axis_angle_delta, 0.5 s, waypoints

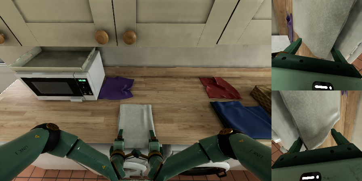R 349 -89 912, 81 0 -58, 58 0 81, 94. L 355 84 907, 82 0 -58, -58 0 -82, 98. Base. Head 0 46. Camera 99 0 1584, 70 0 -72, 0 -100 0

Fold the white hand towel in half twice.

right position: -0.4 0.0 0.3; rotation: 0.44 0.73 -0.52 0.6; gripper: 8.2
left position: -0.3 0.0 0.3; rotation: -0.42 0.91 0.01 0.9; gripper: 8.4
base: 0.0 0.0 0.0
